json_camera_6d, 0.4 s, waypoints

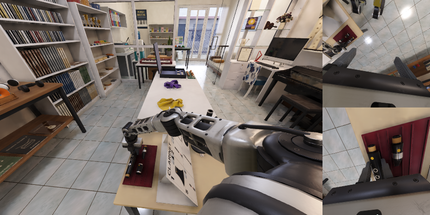R -169 287 689, 0 83 56, 100 5 -7, 28. L -314 79 108, 0 82 57, -80 34 -50, 110. Base. Camera 655, 0 -82 -57
{"right": {"position": [-0.169, 0.287, 0.689], "rotation": [0.088, -0.562, 0.823, 0.996, 0.053, -0.070], "gripper": 0.028}, "left": {"position": [-0.314, 0.079, 0.108], "rotation": [0.604, 0.451, -0.657, -0.797, 0.342, -0.498], "gripper": 0.110}, "base": [0.000, 0.000, 0.000]}

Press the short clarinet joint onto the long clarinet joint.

{"right": {"position": [-0.169, 0.262, 0.675], "rotation": [0.104, -0.546, 0.832, 0.994, 0.075, -0.075], "gripper": 0.000}, "left": {"position": [-0.314, 0.079, 0.108], "rotation": [0.604, 0.451, -0.657, -0.797, 0.342, -0.498], "gripper": 0.110}, "base": [0.000, 0.000, 0.000]}
